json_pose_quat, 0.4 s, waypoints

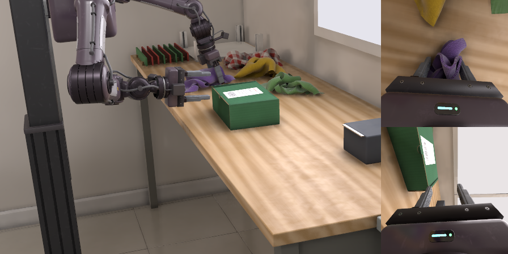R 372 -130 142, 99 5 -10, 10 0 99, 60. L 554 392 27, 27 2 -96, 8 -100 0, 64. Base. Camera -52 -1795 585, 20 93 -31, 97 -24 -7
{"right": {"position": [0.372, -0.130, 0.142], "rotation": [0.461, 0.513, 0.536, 0.487], "gripper": 0.060}, "left": {"position": [0.554, 0.392, 0.027], "rotation": [0.004, -0.990, -0.042, -0.137], "gripper": 0.064}, "base": [0.000, 0.000, 0.000]}

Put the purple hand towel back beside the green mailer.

{"right": {"rotation": [0.460, 0.513, 0.536, 0.488]}, "left": {"position": [0.555, 0.392, 0.028], "rotation": [0.007, -0.989, -0.042, -0.138], "gripper": 0.044}}
